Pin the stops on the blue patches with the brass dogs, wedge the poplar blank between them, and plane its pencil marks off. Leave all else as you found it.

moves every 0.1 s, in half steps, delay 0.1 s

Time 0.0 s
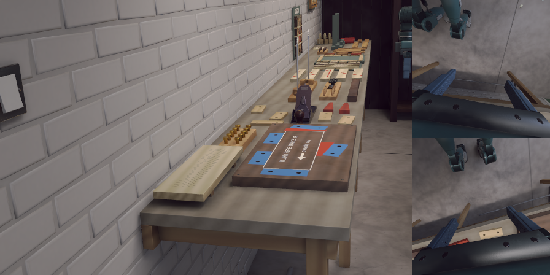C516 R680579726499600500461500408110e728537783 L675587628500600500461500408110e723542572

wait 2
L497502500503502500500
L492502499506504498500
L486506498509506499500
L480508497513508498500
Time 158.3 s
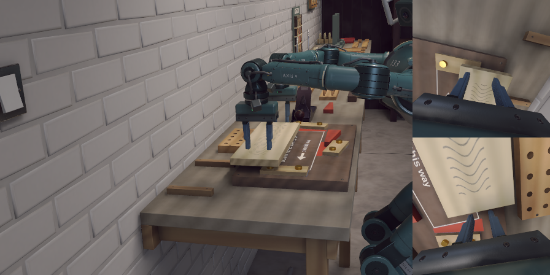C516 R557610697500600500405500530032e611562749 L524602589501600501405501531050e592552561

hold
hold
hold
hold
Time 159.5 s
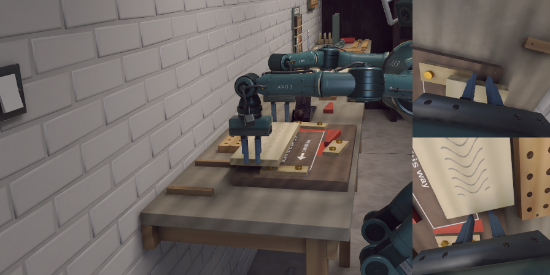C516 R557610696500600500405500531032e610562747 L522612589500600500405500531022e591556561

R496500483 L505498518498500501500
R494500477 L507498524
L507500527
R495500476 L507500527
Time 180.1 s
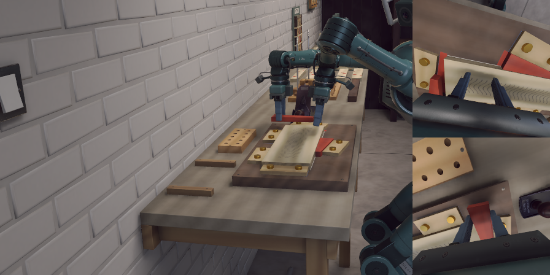C516 R559609709500600500540500592039e615563757 L583607669482598500469495405048e584528599

hold
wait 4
L501498502
R503500500
hold
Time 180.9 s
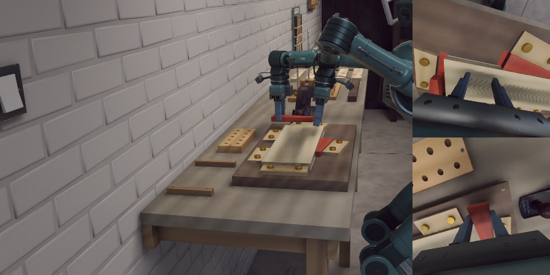C516 R558609709499600500539500592039e615563758 L583607670482598500469495405048e584528599

R500500500
hold
R500502500
R501520502
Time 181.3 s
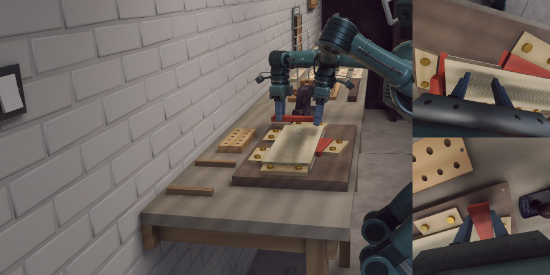C516 R558609709500600500539500592039e615563758 L583607670482598500469495405048e584528599

R500538503500498500500
R500542503
R500532500
R502516499
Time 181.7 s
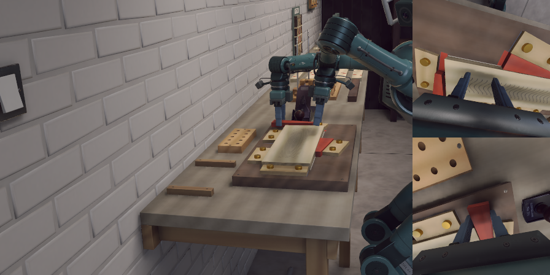C516 R558616710500600500539500592039e615567758 L583607670482598500469495405048e584528599

R500506500
hold
hold
R500502500500500500511
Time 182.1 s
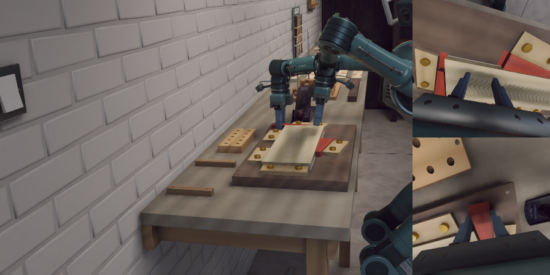C516 R558617709499600500539500592039e615567758 L583607670482598500469495405048e584528599

hold
hold
hold
R498496501 L501500504
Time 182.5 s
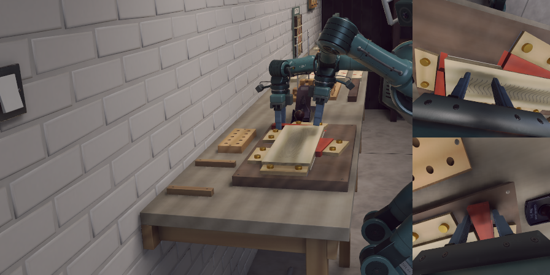C516 R558617710499600500539500592050e615567758 L583607670482598500469495405048e584528599

R495478506500494500500 L505502528502500506500
R486460518500486500500 L512506555504500512500
R464468543500466500500 L516508574506500515500
R445492561499452498500 L516510582506500515500
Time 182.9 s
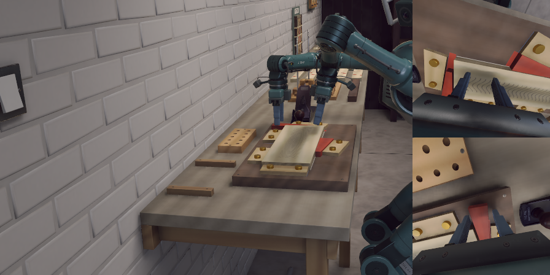C516 R555612714499600500527500596050e615565758 L585607679475597502469494405048e584527610

R452522553500458497500 L516510584507500517500e515488594
R474540533502472499500 L515510580507502517500
R506532508501486502500 L513514560505502514500
R530514491 L507520534
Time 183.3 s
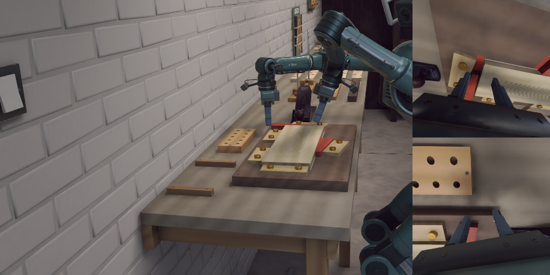C516 R549617721501600500505500600050e614567757 L588610695464593506469494405048e587525628

R542504483 L503522515501500502500
R542502480 L501516504
R534500486 L500514500
R523500491 L502512499
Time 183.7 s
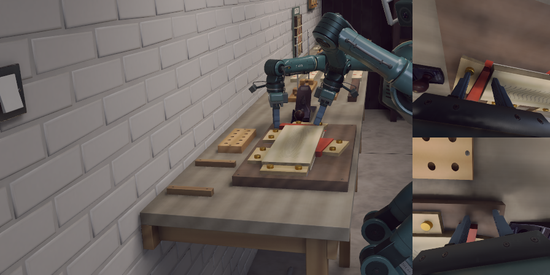C516 R557618718500600500505500600050e617568762 L588613697463593507469495405048e587527631

R515500494
R513502494 L500512497
R511502495
R512502496
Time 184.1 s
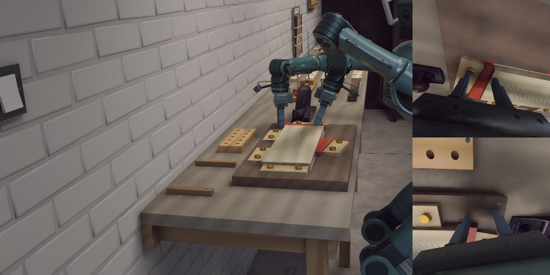C516 R560618716500600500505500600050e618568763 L588613697463592507469495405048e587527631

R514500495
R514500495
R513500494
R514500492
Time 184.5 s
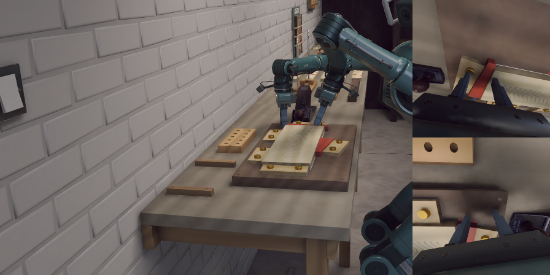C516 R562618716499600501506500600050e619568765 L588613697463593507469495405048e587527631

R517500490
R522502489e502492503
R525502487e502492503
R530502486e503498505 L499512498498500501500
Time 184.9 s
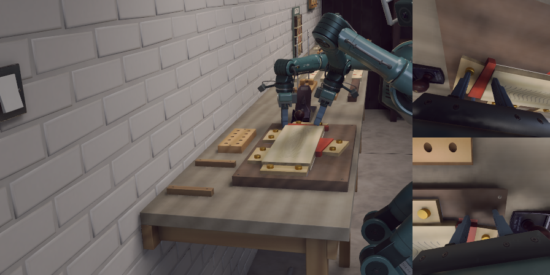C516 R563618716497600501509499600049e619567766 L588613697463593507469495405048e586527631

R530502486e503504505
hold
hold
hold
R508502494 L499488498498500501514
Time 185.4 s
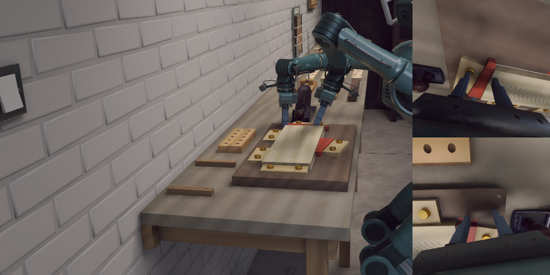C516 R563618716496600502510499599049e620567766 L588613697463593507469495405048e587527631

R491494501 L497466492
R490462507497490495500 L491454463e506476449
R498430511495490503500 L479462429e500476417
R526432523488478521500 L463474413500500497500e494488394
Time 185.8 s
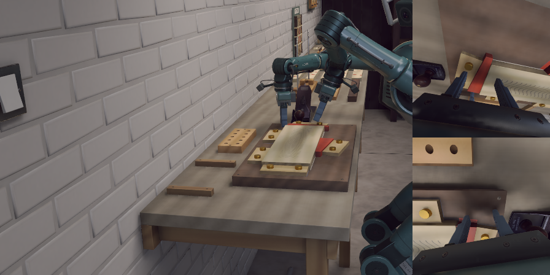C516 R562613716499600500505501600050e620564765 L587607692462592507469495405062e587523621

R551450537479464539500 L445482419501500492500
R570462546474458550500 L420488463504500478500
R574464546474456553500 L396494510506500464500
R574464543474456550500 L384496540507500458500
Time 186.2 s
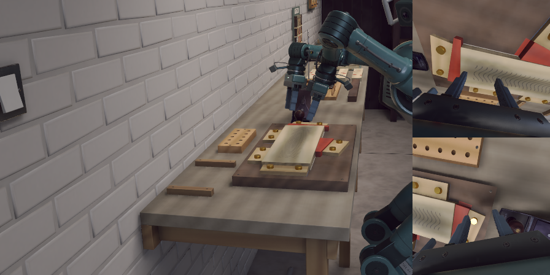C516 R573602724472594482479512597050e644567788 L574603680473596509469501405062e582530604

R576464545474456550500 L385496549508502460500e463566531
R569466539476460546500 L402496545509502467500e471554550
R560470533479468539500 L419498538508502473500e479546554
R534482520487482524500 L453500524504502485500
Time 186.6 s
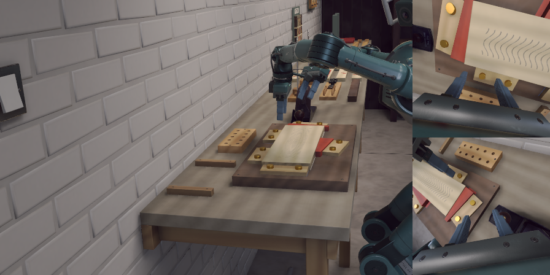C516 R588594733451575456446514583050e678572798 L551602689501599515470515406062e576542612

L483500510502500496500
R500498500
hold
R500500500 L500500500500500500500
